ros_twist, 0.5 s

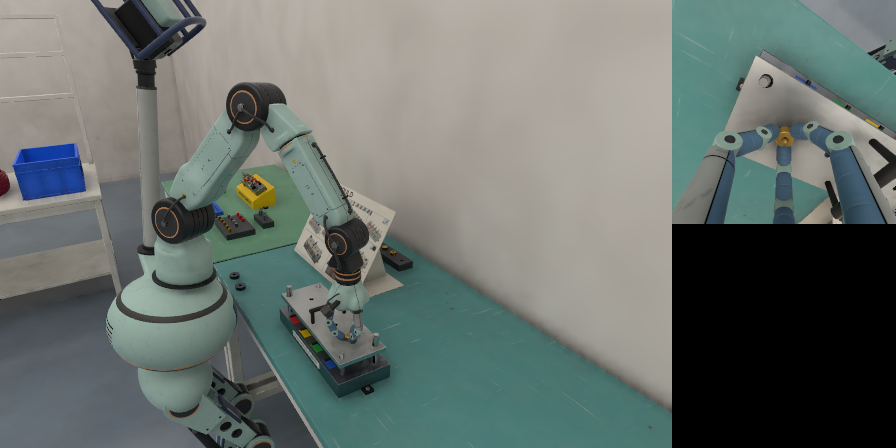R 244 -386 103, 0 -1 -100, 1 100 -1, 16, tips 0 -14 146, 14 9 146, -15 9 146. Base. Camera -199 -1156 765, 44 81 -39, 88 -48 -2

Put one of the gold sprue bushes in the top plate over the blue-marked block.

twist: {linear: {x: 0.000, y: 0.000, z: 0.000}, angular: {x: 0.00, y: 0.00, z: 0.00}}
gripper: {position: 0.023}
thumb: {thumb_x: 0.000, thumb_y: -0.034, thumb_z: 0.013}
index: {index_x: 0.039, index_y: 0.020, index_z: 0.017}
middle: {middle_x: -0.041, middle_y: 0.023, middle_z: 0.019}
cmd_vel: {linear: {x: 0.000, y: 0.000}, angular: {z: 0.000}}
